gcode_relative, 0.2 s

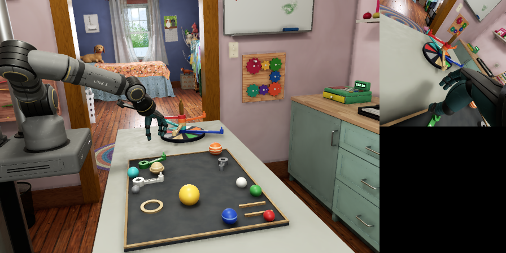R 430 -15 89, -7 6 -100, 73 68 -1, 45, tips 13 11 105, 18 68 105, 3 68 105. Base. Camera 403 -1028 421, 14 95 -29, 99 -17 -5

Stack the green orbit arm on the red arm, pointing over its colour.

G91 G1 X-14.8 Y-26.4 Z-6.6 A-1.3 B-1.5 C21.3 S44.5
